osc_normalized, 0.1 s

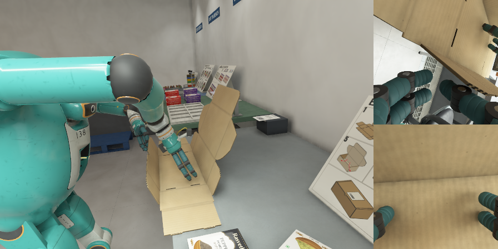R 485 -49 822, 43 -6 -90, -4 -100 5, 92, tips 0 -55 145, 12 54 147, -12 55 146. L 335 190 833, 31 -73 -61, 25 -56 79, 7, tips 0 13 145, 12 -12 146, -12 -12 147. Base. Camera 402 -735 1197, 12 95 -29, 98 -16 -9

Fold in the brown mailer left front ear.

[0.000, 0.000, 0.000, 0.000, 0.000, 0.000, -0.50, 0.000, 0.000, 0.000, 0.000, 0.000, 0.000, 0.000, 0.000, 0.000, 0.067, 0.014, 0.013, 0.000, 0.000, -0.041, 0.88, 0.000, 0.000, 0.000, 0.000, 0.000, 0.000, 0.000, 0.000, 0.000, 0.000, 0.000, 0.000]
